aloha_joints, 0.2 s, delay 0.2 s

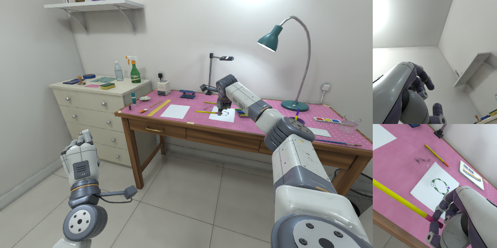R joints 77 70 -57 57 50 -74 40, 572 -726 70, 3 -2 -100, 56 -83 4, 0, tips 18 36 105, 19 54 108, 7 45 64, -10 41 56, -22 42 51. L joints 37 1 -53 98 -71 -39 83, 616 -124 151, 94 -33 -12, -11 4 -99, 15, tips 17 -26 107, 17 -68 108, 6 -43 74, -10 -41 66, -22 -39 59. Torso joints 453. Base. Head -43 29. Camera 117 -62 441, 64 -60 -48, -68 -73 0
[0.652, 0.015, -0.928, 1.705, -1.244, -0.674, 1.447, 0.15, 0.017, -0.026, 0.107, 0.017, -0.068, 0.108, 0.006, -0.043, 0.074, -0.010, -0.041, 0.066, -0.022, -0.039, 0.059, 1.342, 1.219, -0.989, 0.993, 0.876, -1.291, 0.707, 0.00, 0.018, 0.036, 0.105, 0.019, 0.054, 0.108, 0.007, 0.045, 0.064, -0.010, 0.041, 0.056, -0.022, 0.042, 0.051, 0.453, 0.000, 0.000, 0.000, -0.747, 0.501]

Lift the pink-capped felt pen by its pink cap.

[0.652, 0.015, -0.928, 1.704, -1.243, -0.674, 1.446, 0.16, 0.017, -0.025, 0.106, 0.017, -0.068, 0.108, 0.006, -0.043, 0.074, -0.010, -0.041, 0.065, -0.021, -0.039, 0.059, 1.293, 1.320, -0.945, 1.426, 0.895, -1.363, 0.860, 0.00, 0.019, 0.049, 0.098, 0.022, 0.040, 0.098, 0.007, 0.045, 0.064, -0.011, 0.043, 0.056, -0.021, 0.042, 0.051, 0.453, 0.000, 0.000, 0.000, -0.745, 0.501]
